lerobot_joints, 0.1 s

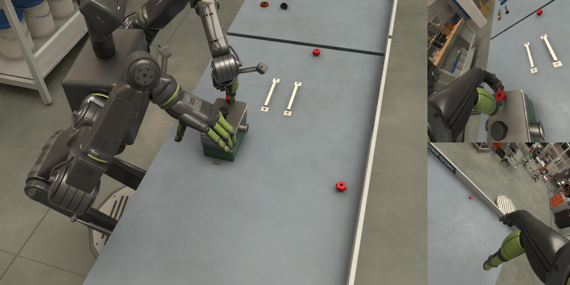R joints 138 69 -84 102 -83 106 -146, 379 -356 355, 0 0 -100, 100 0 0, 96, tips 15 -12 123, 21 106 124, 4 106 125, -13 107 122, -28 104 102. L joints 137 -6 -126 92 137 -98 169, 376 40 141, 0 2 -100, 20 -98 -2, 22, tips 17 -29 124, 24 -65 125, 6 -68 125, -10 -40 64, -21 -39 58. Torso joints 283. Base. Camera 565 -1064 1092, -16 68 -72, 98 16 -7
{"right_j1.pos": 138.0, "right_j2.pos": 69.2, "right_j3.pos": -83.6, "right_j4.pos": 101.8, "right_j5.pos": -82.6, "right_j6.pos": 105.5, "right_j7.pos": -146.2, "right_grip.pos": 100, "right_thumb_x.pos": 14.9, "right_thumb_y.pos": -12.0, "right_thumb_z.pos": 123.1, "right_index_x.pos": 21.1, "right_index_y.pos": 105.6, "right_index_z.pos": 124.2, "right_middle_x.pos": 3.9, "right_middle_y.pos": 106.3, "right_middle_z.pos": 125.3, "right_ring_x.pos": -12.5, "right_ring_y.pos": 106.7, "right_ring_z.pos": 121.6, "right_little_x.pos": -28.1, "right_little_y.pos": 104.3, "right_little_z.pos": 102.2, "left_j1.pos": 137.0, "left_j2.pos": -5.9, "left_j3.pos": -126.3, "left_j4.pos": 91.6, "left_j5.pos": 136.7, "left_j6.pos": -97.9, "left_j7.pos": 169.2, "left_grip.pos": 23, "left_thumb_x.pos": 16.8, "left_thumb_y.pos": -29.3, "left_thumb_z.pos": 124.2, "left_index_x.pos": 23.8, "left_index_y.pos": -65.2, "left_index_z.pos": 125.1, "left_middle_x.pos": 6.0, "left_middle_y.pos": -67.5, "left_middle_z.pos": 125.3, "left_ring_x.pos": -9.7, "left_ring_y.pos": -40.4, "left_ring_z.pos": 64.1, "left_little_x.pos": -21.1, "left_little_y.pos": -38.9, "left_little_z.pos": 57.9, "t1.pos": 283.0, "forward.pos": 0.0, "left.pos": 0.0, "turn_left.pos": 0.0}

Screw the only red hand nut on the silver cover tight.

{"right_j1.pos": 138.0, "right_j2.pos": 69.2, "right_j3.pos": -83.6, "right_j4.pos": 101.8, "right_j5.pos": -82.5, "right_j6.pos": 105.5, "right_j7.pos": -146.1, "right_grip.pos": 100, "right_thumb_x.pos": 14.9, "right_thumb_y.pos": -12.0, "right_thumb_z.pos": 123.1, "right_index_x.pos": 21.1, "right_index_y.pos": 105.6, "right_index_z.pos": 124.3, "right_middle_x.pos": 3.9, "right_middle_y.pos": 106.3, "right_middle_z.pos": 125.3, "right_ring_x.pos": -12.6, "right_ring_y.pos": 106.7, "right_ring_z.pos": 121.6, "right_little_x.pos": -28.2, "right_little_y.pos": 104.3, "right_little_z.pos": 102.2, "left_j1.pos": 133.7, "left_j2.pos": -0.4, "left_j3.pos": -116.9, "left_j4.pos": 100.5, "left_j5.pos": 121.1, "left_j6.pos": -98.8, "left_j7.pos": 161.8, "left_grip.pos": 7, "left_thumb_x.pos": 17.8, "left_thumb_y.pos": -55.3, "left_thumb_z.pos": 114.2, "left_index_x.pos": 21.8, "left_index_y.pos": -53.2, "left_index_z.pos": 121.1, "left_middle_x.pos": 6.0, "left_middle_y.pos": -53.5, "left_middle_z.pos": 120.3, "left_ring_x.pos": -9.7, "left_ring_y.pos": -40.4, "left_ring_z.pos": 61.1, "left_little_x.pos": -20.1, "left_little_y.pos": -39.9, "left_little_z.pos": 54.9, "t1.pos": 283.3, "forward.pos": -0.1, "left.pos": -0.1, "turn_left.pos": 0.0}
